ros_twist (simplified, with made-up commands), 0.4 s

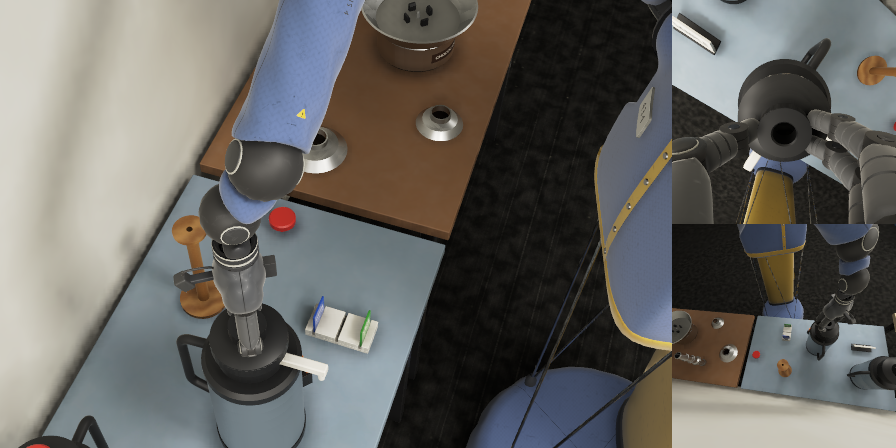R 698 195 335, 0 0 -100, 26 -96 0, 47, tips 0 -36 176, 15 34 178, -15 33 177. Base. Camera 516 873 1500, 5 -60 -80, -100 -8 0

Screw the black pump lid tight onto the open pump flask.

twist: {linear: {x: -0.001, y: 0.000, z: -0.007}, angular: {x: 0.00, y: -0.02, z: -0.86}}
gripper: {position: 0.029}
thumb: {thumb_x: 0.000, thumb_y: 0.057, thumb_z: -0.029}
index: {index_x: 0.000, index_y: -0.045, index_z: -0.018}
middle: {middle_x: 0.000, middle_y: -0.047, middle_z: -0.018}
cmd_vel: {linear: {x: 0.000, y: 0.000}, angular: {z: 0.000}}
